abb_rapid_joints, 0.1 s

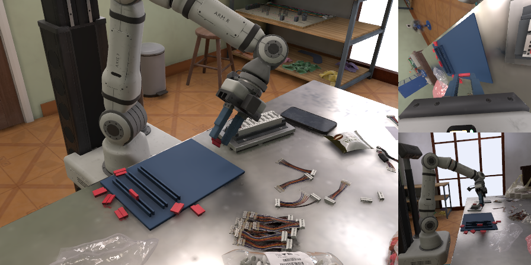R joints -24 4 113 -37 87 53, 426 13 829, -5 -68 -73, 31 68 -66, 27. Torso joints 158. Camera 871 -530 1271, -58 62 -52, 72 69 1
MoveAbsJ [-23.8,3.7,113.1,-37.4,87.4,53.1], vmax, fine, tool0;
g_MoveTo 26.7;
Set_torso [158.4];

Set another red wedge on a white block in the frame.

MoveAbsJ [-27.3,4.6,110.6,-33.6,90.6,33.1], vmax, fine, tool0;
g_MoveTo 0.0;
